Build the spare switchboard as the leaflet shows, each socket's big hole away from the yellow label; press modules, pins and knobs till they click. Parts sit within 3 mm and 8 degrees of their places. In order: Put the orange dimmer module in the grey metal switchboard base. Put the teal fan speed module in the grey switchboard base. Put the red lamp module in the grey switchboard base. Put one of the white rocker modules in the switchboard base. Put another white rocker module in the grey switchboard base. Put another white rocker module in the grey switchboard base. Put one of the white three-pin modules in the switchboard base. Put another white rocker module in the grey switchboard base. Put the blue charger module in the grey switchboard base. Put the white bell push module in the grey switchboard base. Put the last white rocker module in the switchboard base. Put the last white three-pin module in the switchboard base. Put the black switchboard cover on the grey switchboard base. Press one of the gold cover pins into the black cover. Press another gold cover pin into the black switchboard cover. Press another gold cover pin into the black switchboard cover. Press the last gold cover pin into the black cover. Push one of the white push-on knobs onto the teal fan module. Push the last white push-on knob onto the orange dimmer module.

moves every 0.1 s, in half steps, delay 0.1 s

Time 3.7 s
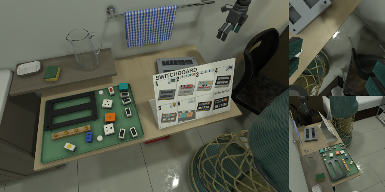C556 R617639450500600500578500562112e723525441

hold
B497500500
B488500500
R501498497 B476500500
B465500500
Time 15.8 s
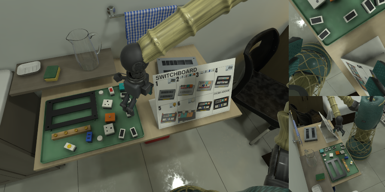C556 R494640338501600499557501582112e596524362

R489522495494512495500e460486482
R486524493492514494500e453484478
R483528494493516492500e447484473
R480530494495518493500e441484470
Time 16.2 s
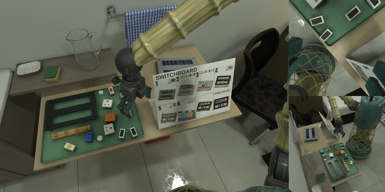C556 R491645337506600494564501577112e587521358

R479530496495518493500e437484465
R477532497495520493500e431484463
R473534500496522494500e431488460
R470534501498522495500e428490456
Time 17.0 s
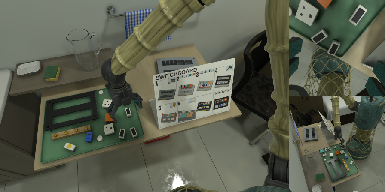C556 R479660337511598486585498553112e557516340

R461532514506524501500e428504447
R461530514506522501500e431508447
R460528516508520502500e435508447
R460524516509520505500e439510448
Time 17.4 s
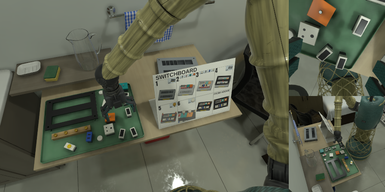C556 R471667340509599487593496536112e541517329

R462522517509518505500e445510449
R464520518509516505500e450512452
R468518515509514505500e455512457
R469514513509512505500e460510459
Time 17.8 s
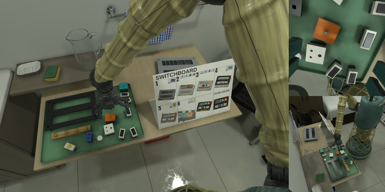C556 R463672344505600492597497523112e528520319

R471510512509510505500e465510464
R477508511507510504500e473510470
R482506509506508505500e479508476
R487506507e485506481
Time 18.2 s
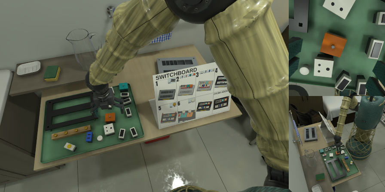C556 R456674346502600498599499514112e521522311

R492504503504502502500e490504488
Re494502495
hold
hold
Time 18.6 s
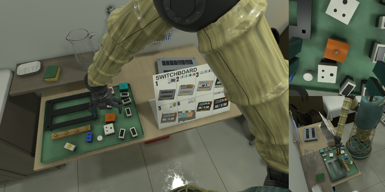C556 R454676347500600500599500512112e518523308

hold
R500502500500500500460
R500504500500500500460
R498510499500500500460
R499516497500500500461
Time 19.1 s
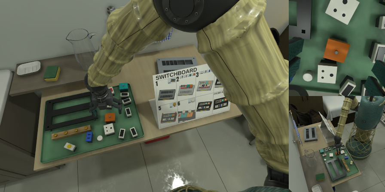C556 R454676348500600500599500512102e518524309

R501522498
R501524498
R500526500
R498526499
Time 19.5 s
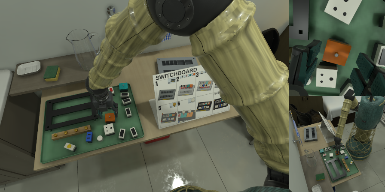C556 R454680347500600500599500512064e516526310

R498526499
R501524498
R501522498
R500518500
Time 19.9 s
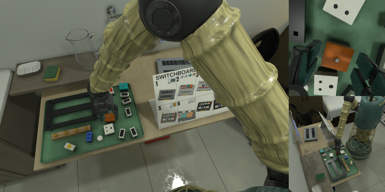C556 R454686347500600500599500512064e513530311

R500510500
R500504500
hold
R500500500500500500474
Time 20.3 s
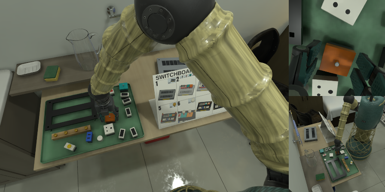C556 R454689347500600500599500512064e512531312

hold
hold
hold
hold
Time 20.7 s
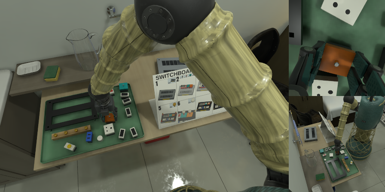C556 R454689347500600500599500512050e512531312

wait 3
R501496498
R500492500
R501480503
R505468507
R514458521
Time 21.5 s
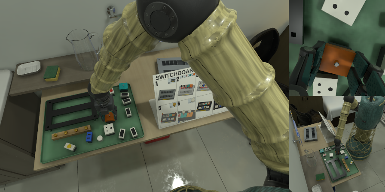C556 R454686348500600500599500512050e513530312

R523456534
R533460550
R540466566
R550480577498502499500
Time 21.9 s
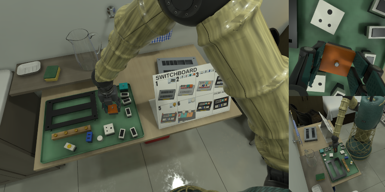C556 R460677357500600500599500512050e520525314

R556490587
R560498589
R562500590
R566500590
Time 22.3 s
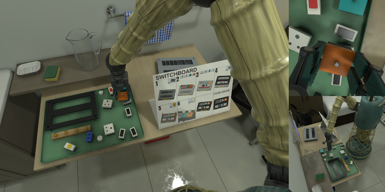C556 R473675376500600499599500511050e529523326

R567500588502502501500
R570500583e550506555
R573500580e554506552
R580500577501502498500e554504548
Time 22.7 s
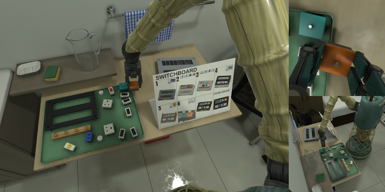C556 R488676395499600499599501510050e539525339

R582498571
R585498566
R587496563
R590496562
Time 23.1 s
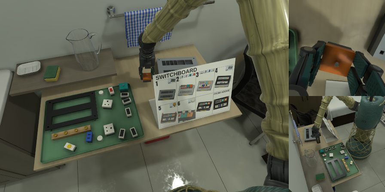C556 R506676410500600499600500510050e552525349

R593496559500502500500
R594498557
R594496557
R593498555501502498500
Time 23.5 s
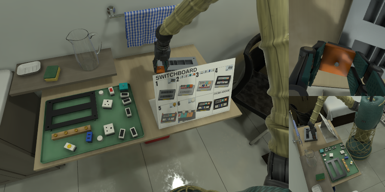C556 R527675424500600499600501509050e567526357

R593498552
R593496552e566508525
R591496551
R585498548502502501500
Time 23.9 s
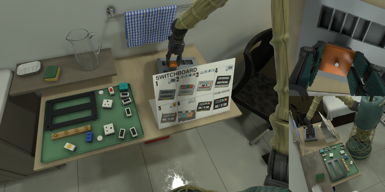C556 R547674436500600499600500508050e581527363

R576498544
R570498538
R561498534
R550502530
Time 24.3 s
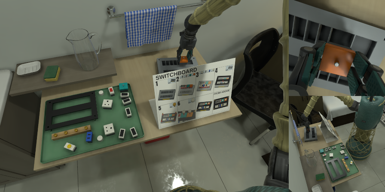C556 R564674446499600500600501507050e593530367

R542506524
R532506516
R521506511
R512506506
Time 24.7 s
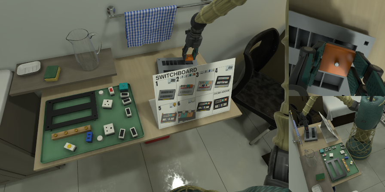C556 R572676451500600500600500507050e599533370

R505506503
R503504499
hold
hold
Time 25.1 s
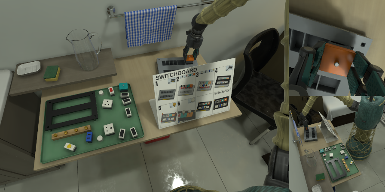C556 R574677451500600500600500507050e600534371

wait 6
R501498498
R505500498
R508504497500502500500
R505506498
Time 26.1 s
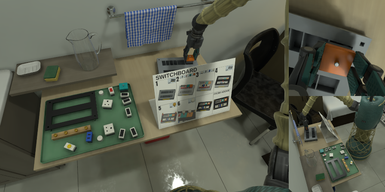C556 R575678451500600500600500507050e600534371

R501508498
R499510497
R499510497
R501508498
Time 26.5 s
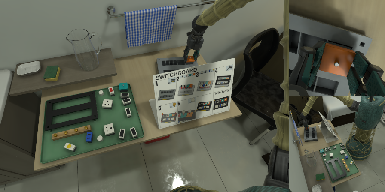C556 R575680451500600500600500506050e600535372

R500510500
R498510499
R499510497
R499512497
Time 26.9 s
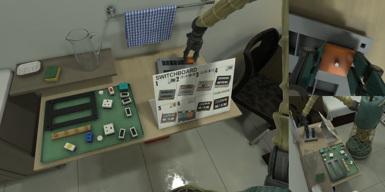C556 R575682451500600500600500506050e600536373

R499514497
R499512497
R499514497
R499518497
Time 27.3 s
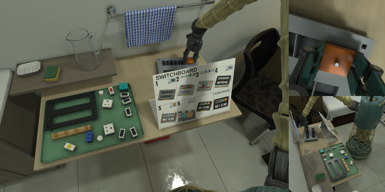C556 R575683451500600500600500506050e599537373

R499520497
hold
hold
R499506497e510506503
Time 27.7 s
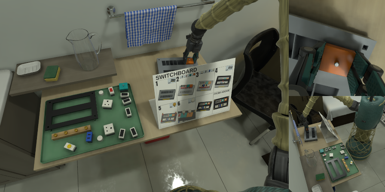C556 R575685451500600500600500506050e599538374

R499500497498500499511
hold
R499498497499500502500
hold
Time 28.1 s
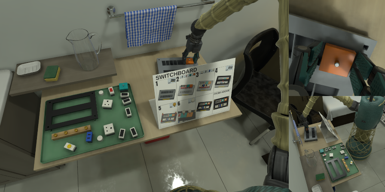C556 R575685451501600500600499506061e599538374

hold
R500494500
R498486499
R493468496500504500500
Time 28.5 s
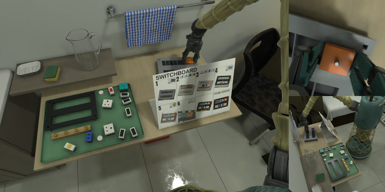C556 R575684451500600500600500506061e600538374

R484450492500510500500
R464442482501518498500
R444448469501526498500
R422462460501532498500
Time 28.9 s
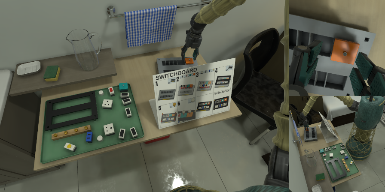C556 R570674449500600500600500496061e597532369

R407480453498536499500
R401494452498538499500
R400500453500538500500e414490470
R401502452500538500500
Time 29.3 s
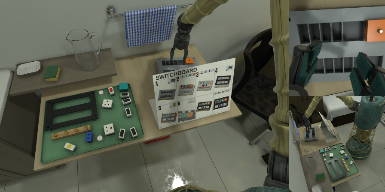C556 R550670439500600500595500469061e578526361

R400498449500538500500
R399496448500538500500
R397498447500538500500
R399498451499538502500
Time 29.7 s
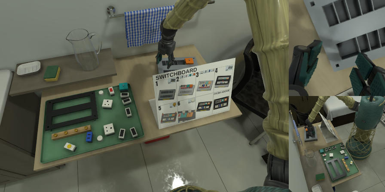C556 R527670428501600500582500443061e558525352

R401500452499538502500
R401498452500538500500
R401498452500538500500
R399498451500538500500
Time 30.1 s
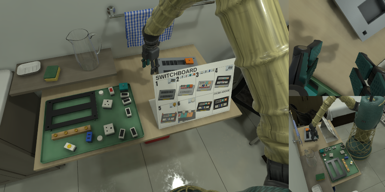C556 R505670417500600500562500421061e538526340

R401500452500538500500
R401502452500538500500
R405508453500538500500
R419520461500534500500
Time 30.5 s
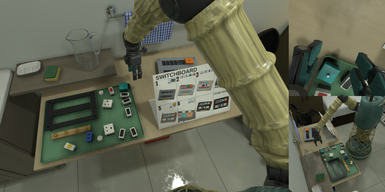C556 R484671406501600500537500407061e521531326

R438530468500528500500
R463536481501520503500
R482534491501512503500
R493524496
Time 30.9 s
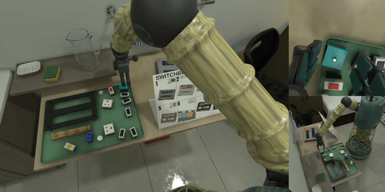C556 R472678400500600500518500402061e509539319

R496510498
R498502499500500500500
R502500501
hold
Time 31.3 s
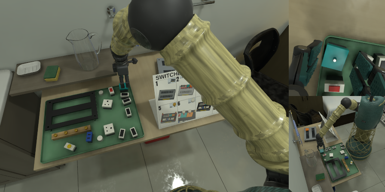C556 R471680400500600500517500401061e508541320

hold
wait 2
R501504498
R503510499
R502520501
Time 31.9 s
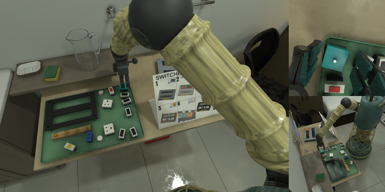C556 R471680400500600500517500401061e508541320

R500530500
R501532498
R501528498
R501518498
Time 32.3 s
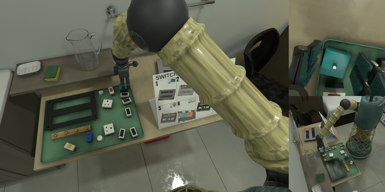C556 R472686400500600500517500401061e507544322

R500508500
R500502500
R500500500500500500473
hold
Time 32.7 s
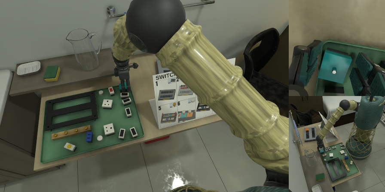C556 R472689400500600500517500401061e506546323

hold
hold
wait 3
R501494498
R501486498
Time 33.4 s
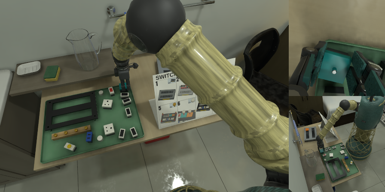C556 R472689400500600500517500401046e506546323

R500468500500496500500
R502450501500490500500
R505434503500478500500
R512428506500464500500
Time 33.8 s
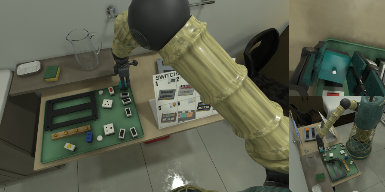C556 R472683400500600500521500402046e508542321

R528438516500452500500
R542456524499442502500
R554474530497436501500
R561486534500436500500e575472561
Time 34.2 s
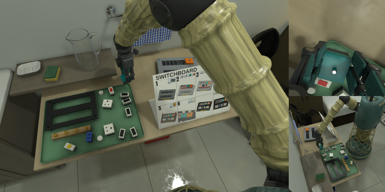C556 R478670403500600500553500415046e519531324

R564494537500436500500
R568498539500438500500
R570500538500438500500
R568500537500436500500
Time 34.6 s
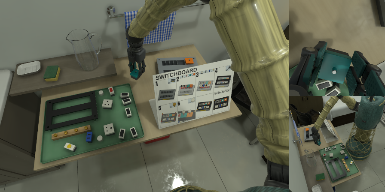C556 R492668412500600500586500450046e536526338

R568498537500436500500
R568498539500436500500
R566498538500436500500
R567498536500436500500
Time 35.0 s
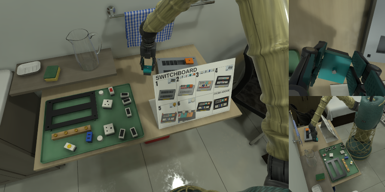C556 R507668421500600500600500496046e554525350

R567500536500436500500
R567498536500438500500
R567500536500438500500
R568498539502436501500e597518539
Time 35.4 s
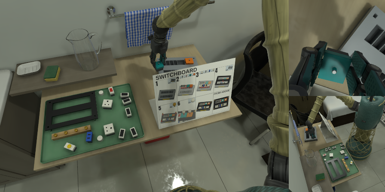C556 R522668429500600500590500543046e573526360

R568498539500436500500
R566498538500436500500
R566500538500436500500
R567500536500438500500
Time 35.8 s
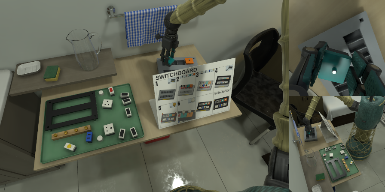C556 R537668438500600500559500581046e594531368

R567502536502438501500
R563508535502440501500
R552520529501448498500
R540532523501458498500e547542522
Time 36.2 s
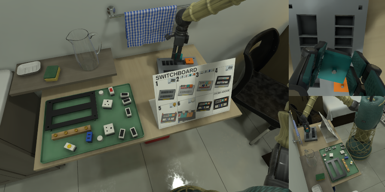C556 R552669446499600500516500599046e613538373

R525538513500474500500
R512534506500488500500
R504522500
R499510497
